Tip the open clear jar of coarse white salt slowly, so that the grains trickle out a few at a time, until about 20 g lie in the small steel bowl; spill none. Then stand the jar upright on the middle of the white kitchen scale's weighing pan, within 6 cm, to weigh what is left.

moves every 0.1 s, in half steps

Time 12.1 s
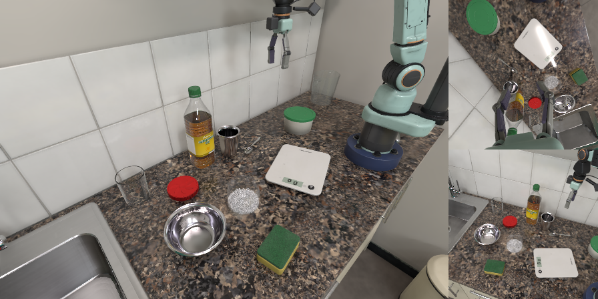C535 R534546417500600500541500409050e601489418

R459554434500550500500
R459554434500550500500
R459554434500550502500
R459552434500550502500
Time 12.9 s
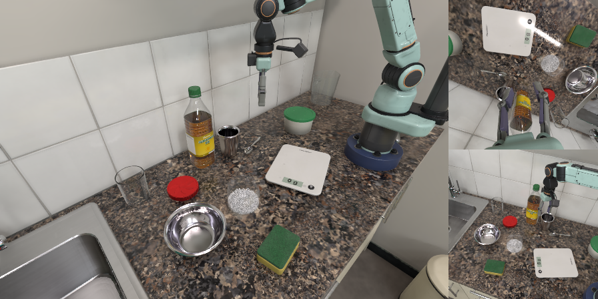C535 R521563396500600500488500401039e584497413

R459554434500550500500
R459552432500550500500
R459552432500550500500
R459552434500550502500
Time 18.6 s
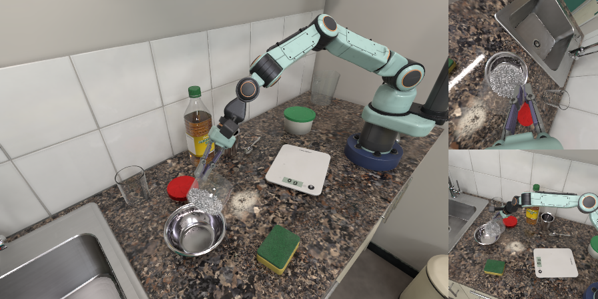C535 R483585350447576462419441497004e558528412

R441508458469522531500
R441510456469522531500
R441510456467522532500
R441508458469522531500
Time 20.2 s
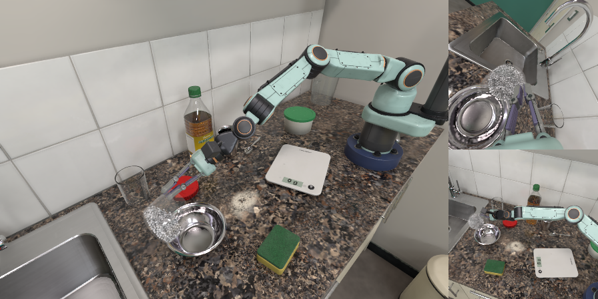C535 R468588340422546457440425529004e554543405

hold
hold
hold
hold
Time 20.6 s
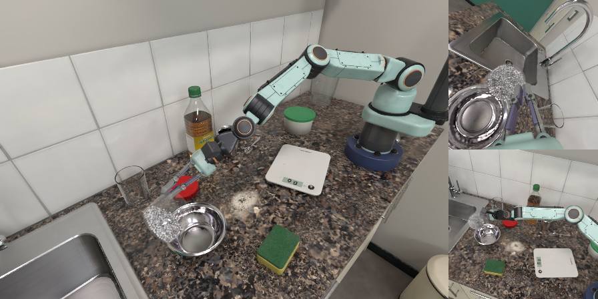C535 R468588340422546457440425529004e554543405

hold
hold
hold
hold
hold
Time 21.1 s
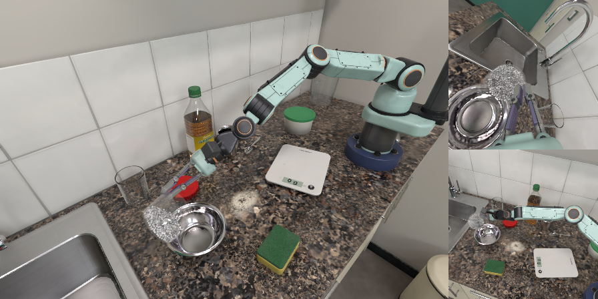C535 R468588340422546457440425529004e554543405

hold
R506504501493502511500
R511508505486502522500
R515512511481502528500
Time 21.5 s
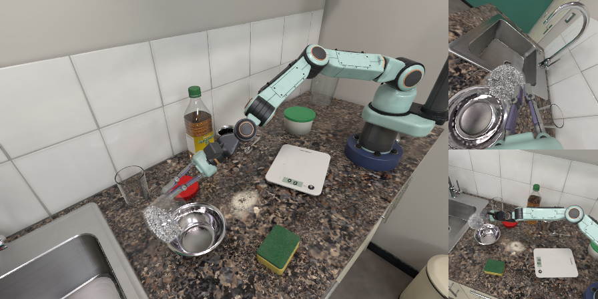C535 R469588340420541457444424531004e553544407

R517514512481500530500
R518514514481500528500
R518516514481500528500
R517516512483500526500
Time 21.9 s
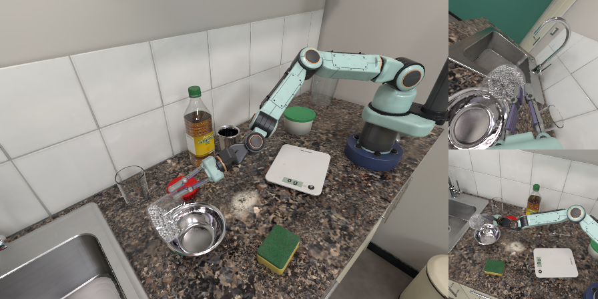C535 R471590342415523453456419540004e552547412

R515516512483502526500
R513510511484500524500
R513506511484500522500
R513502509486500520500
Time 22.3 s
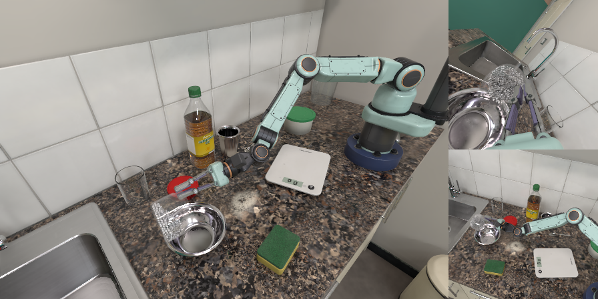C535 R474592344413508452467418547004e551551413

R513502509488500519500
R509500509490500519500
R507500509490500519500
R507500511492500517500
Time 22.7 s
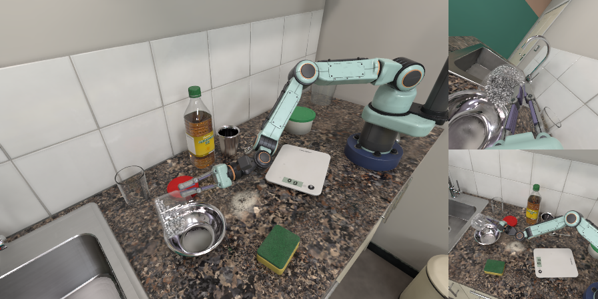C535 R475593345412496452475418552004e551554412

R507502511491500515500
R505500512491500515500
R503500512491500513500
R503502508493500513500
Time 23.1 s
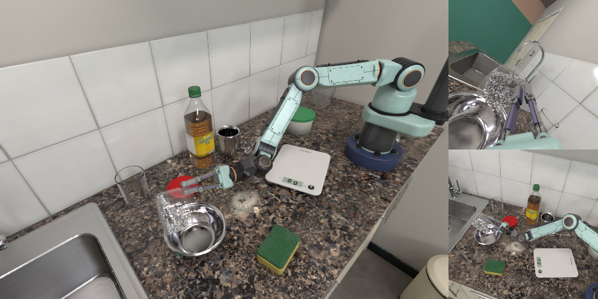C535 R476593347413487452482419556004e551557410

R503500508495500511500
R506500501497502512500
R508500499499502512500
R510500495503502514500
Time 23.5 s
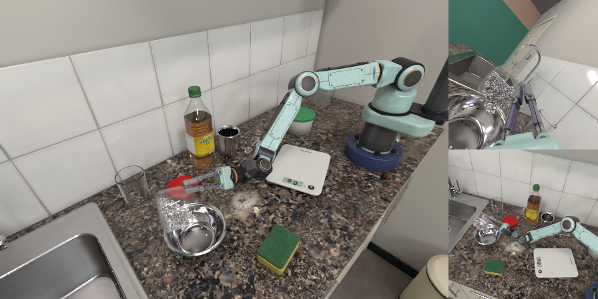C535 R477593348414481453487419557004e552560408

R509498493505502512500
R509498493505502512500
R509498493505502512500
R509498491505502512500
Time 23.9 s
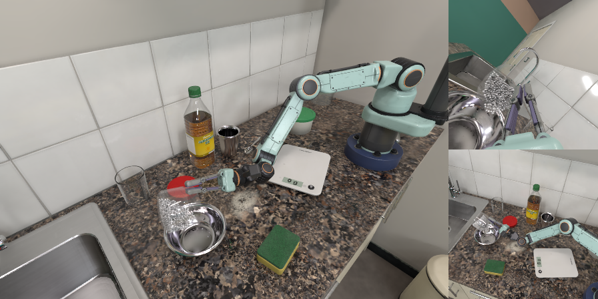C535 R479593347415477453493417555004e552561406

R509500491507502509500
R507498491507504509500
R507498491507504509500
R507498491507504509500
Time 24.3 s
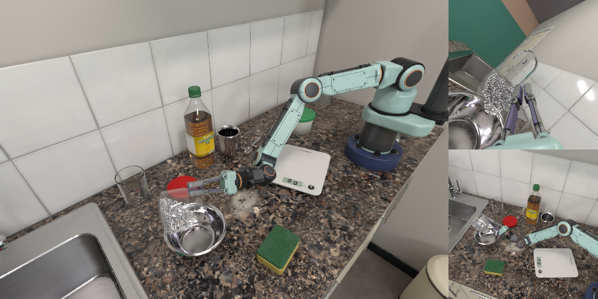C535 R480593345415474454498414552004e552562404

R507498491507502507500
R507498491507502507500
R507498491507502507500
R503500492
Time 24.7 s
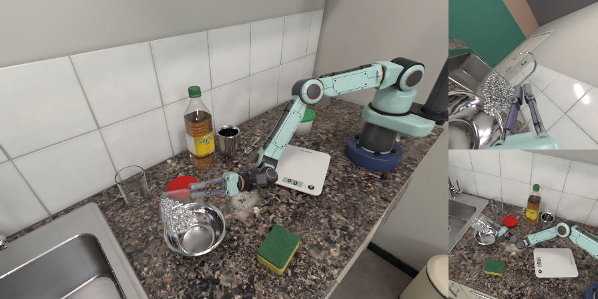C535 R481593344416472454502412548004e553562402

R499500494
R496500496
R496498496
R496498496
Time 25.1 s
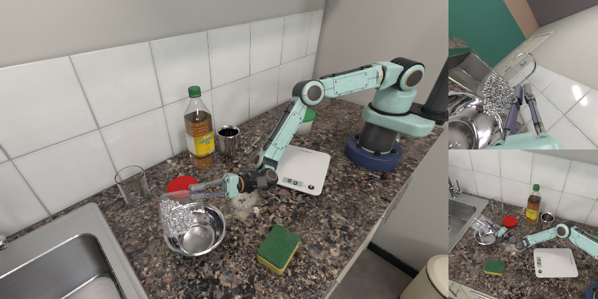C535 R481593343416472454504412547004e553562401

R494498497
hold
R494500499
R494500499
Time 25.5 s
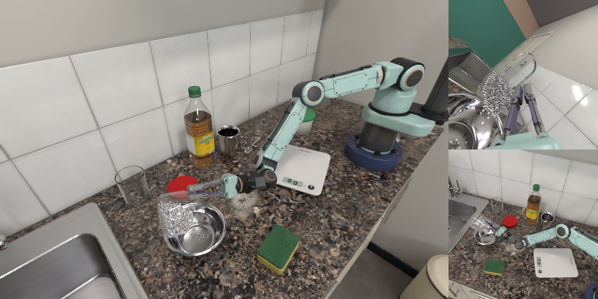C535 R480593343416472454504412547004e553563401

R494500497
hold
hold
hold
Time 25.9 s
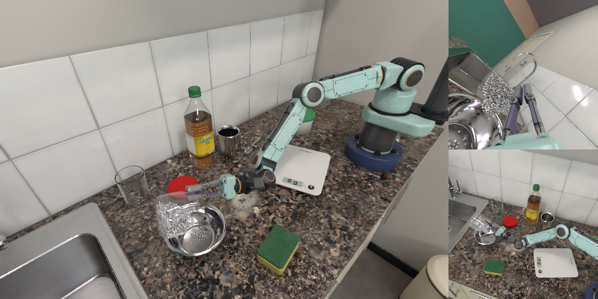C535 R479593342416472454504412547004e553564401

hold
hold
hold
hold
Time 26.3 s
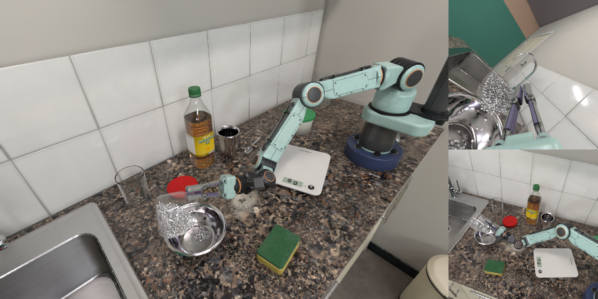C535 R479593342416472454504412547004e553564401

hold
hold
hold
hold
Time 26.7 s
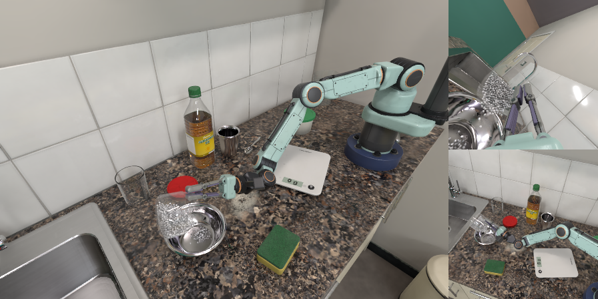C535 R479593342416472454504412547004e553564401

hold
hold
hold
hold
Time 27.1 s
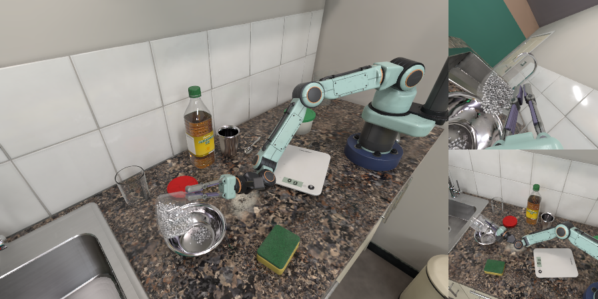C535 R479593342416472454504412547004e553564401

hold
hold
hold
hold
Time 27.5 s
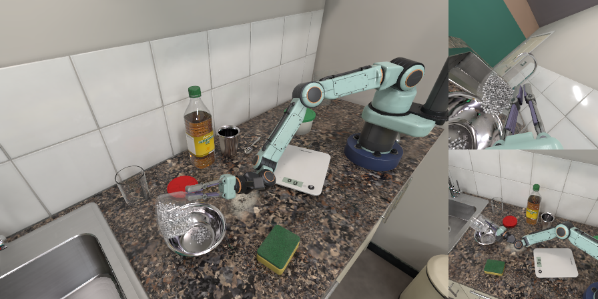C535 R479593342416472454504412547004e553564401

hold
R496500504496500498500
R493500509492498497500
R487502513487496495500
R486502516483494494500
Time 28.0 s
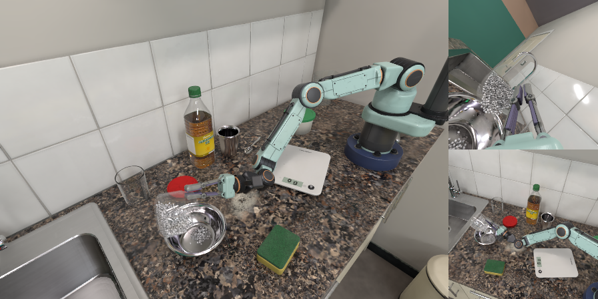C535 R478593343416472454502413550004e553564402

R484504516481494492500
R484502518479494492500
R486504516481494494500
R485502514483496494500
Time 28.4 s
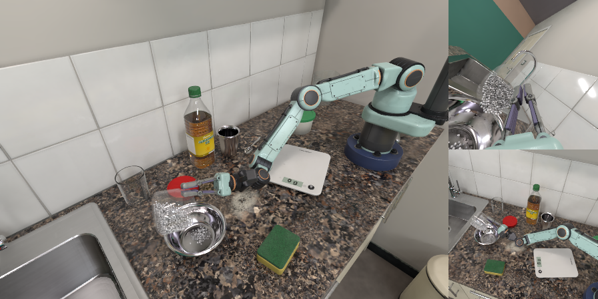C535 R476593346416471454497419559004e553567404

R489502507
hold
R494500501
R496498498
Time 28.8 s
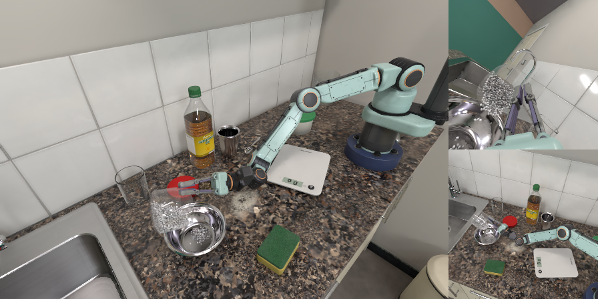C535 R474594347416470455494422562004e553569404

R494498497
hold
R496500496
R496500496
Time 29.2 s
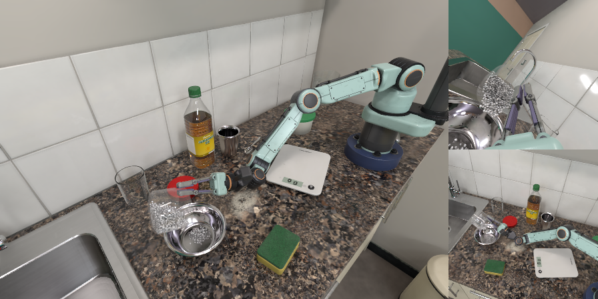C535 R474594346416470455494422562004e553570404

R496500496
R496500498
R496500498
hold
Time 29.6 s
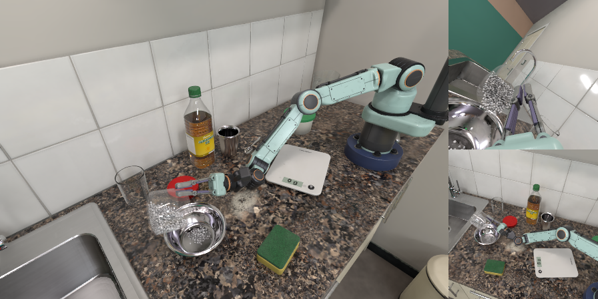C535 R473594346416470455494422562004e554571404

hold
hold
hold
hold
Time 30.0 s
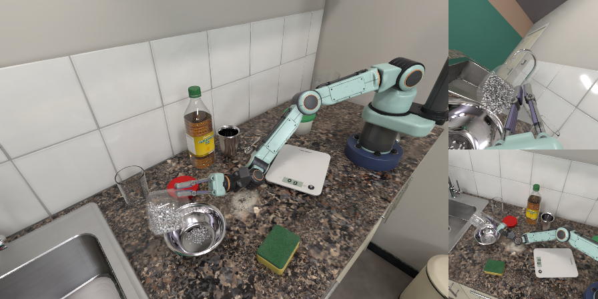C535 R473594346416470455494422562004e554571404

hold
hold
R504498496502500504500
R507498491507502505500
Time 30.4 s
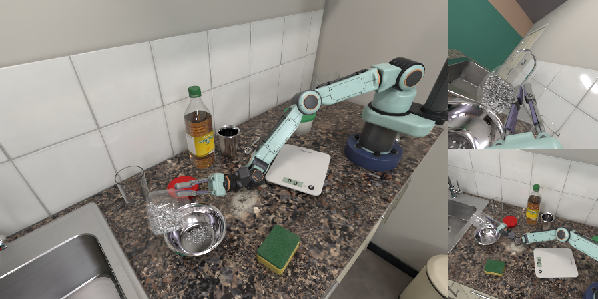C535 R473594346416470455494422562004e554571403

R511496487511504509500
R512496485515506511500
R512496483517506512500
R514496480517506512500
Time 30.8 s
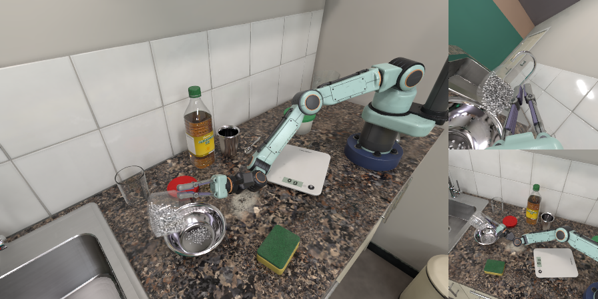C535 R474593344416469455500417556004e554570402

R512496481515506512500
R511496485513506511500
R505498487
hold
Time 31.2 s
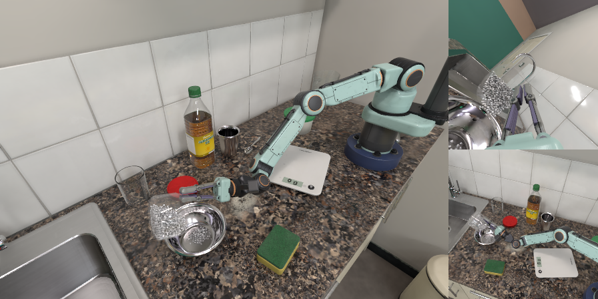C535 R476593341417468455506413549004e554569399

R498500496
hold
R498498498
R498498498
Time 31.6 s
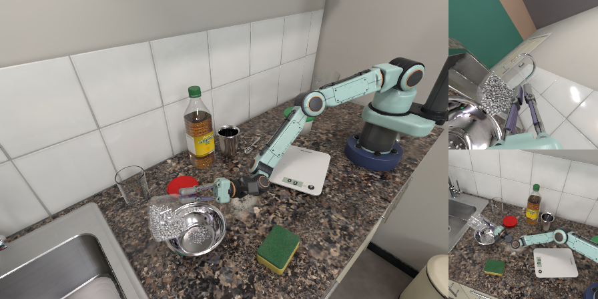C535 R476593340417468455507413549004e554569399

R496498498
R496500498
R496500498
hold
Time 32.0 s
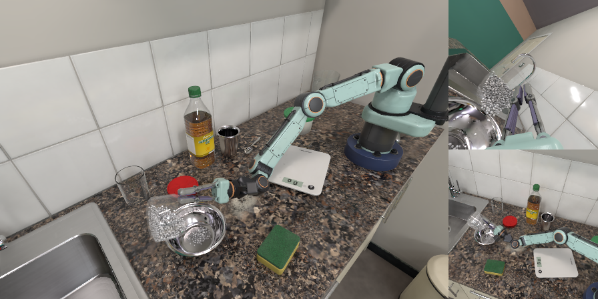C535 R475593340417468455507413549004e555570399

R498500498
hold
hold
hold
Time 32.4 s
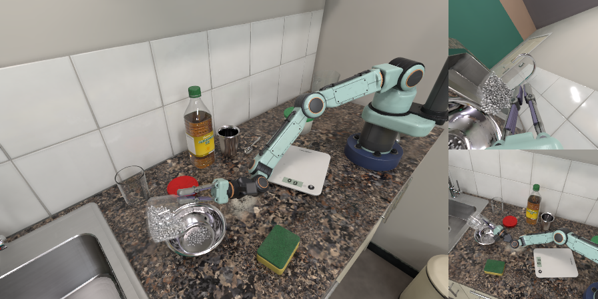C535 R475593340417468455507413549004e555570399

hold
hold
hold
hold
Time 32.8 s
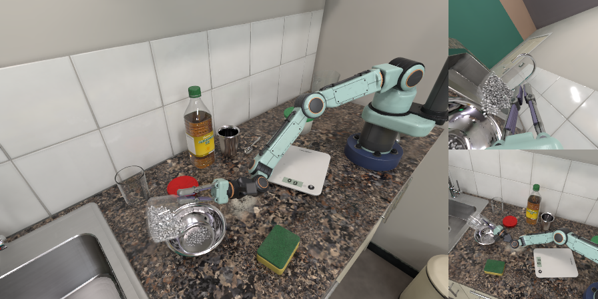C535 R475593340417468455507413549004e555570399

hold
hold
hold
hold
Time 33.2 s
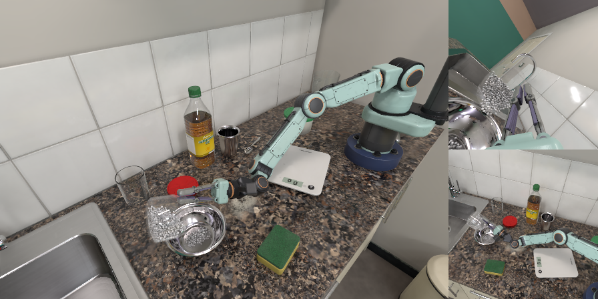C535 R475593340417468455507413549004e555570399

hold
hold
hold
hold
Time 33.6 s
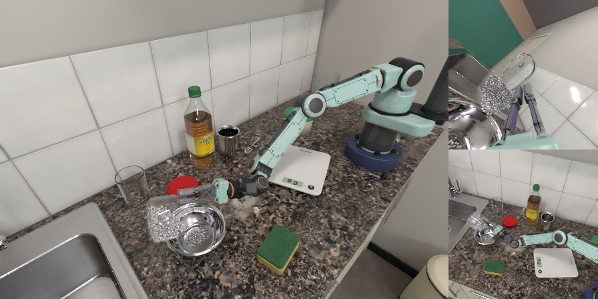C535 R475593340417468455507413549004e555570399

hold
hold
R498500504496498498500
R497500508492496497500
R493502515487494495500
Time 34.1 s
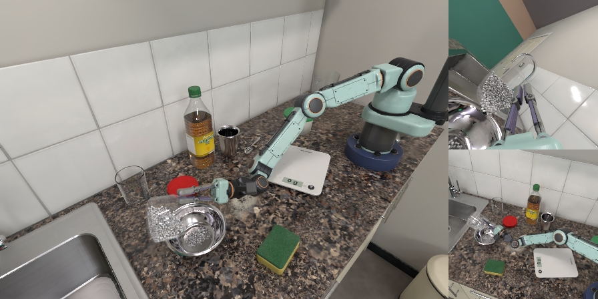C535 R475593340417468455506414550004e555570399

R490502519483494494500
R490502521481494492500
R490502521481494492500
R490502519481494492500
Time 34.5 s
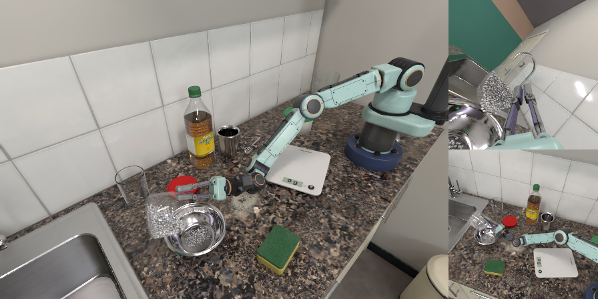C535 R473593343417468455501418558004e554572401

R492502517483494494500
R493502513
hold
hold
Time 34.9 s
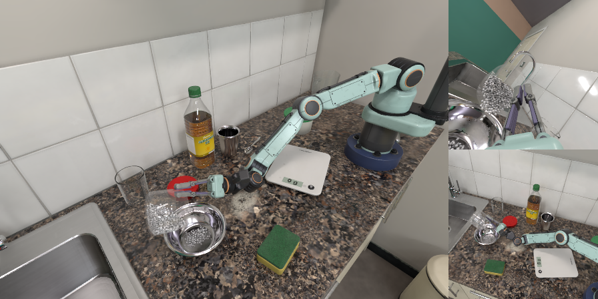C535 R472594346417467455497422563004e555574402

hold
hold
hold
R498498498500500498500
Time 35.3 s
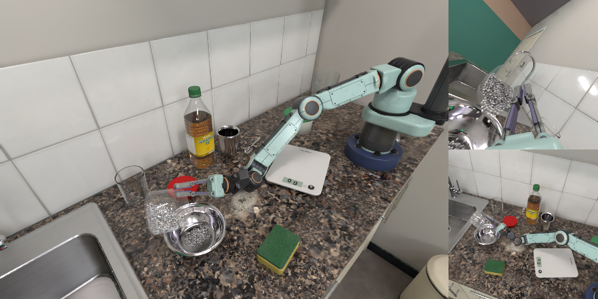C535 R472594346417467455497423563004e555574402

R498498496501500494500
R496498496503500492500
R496498496
R498498498504500496500
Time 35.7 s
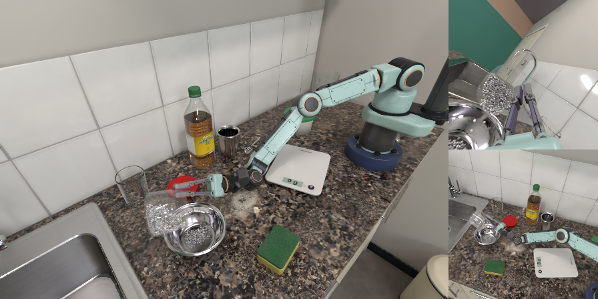C535 R472594345416470455494422562004e554572403

hold
hold
hold
hold
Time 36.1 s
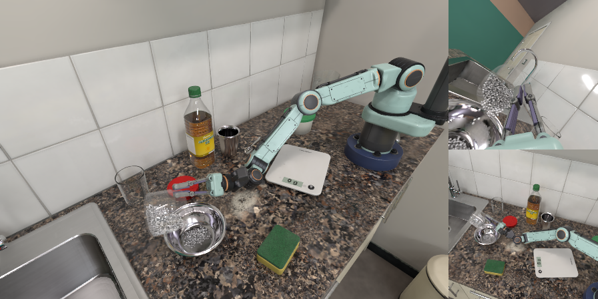C535 R472593345416472454493421561004e554571403

hold
R500500500
hold
hold
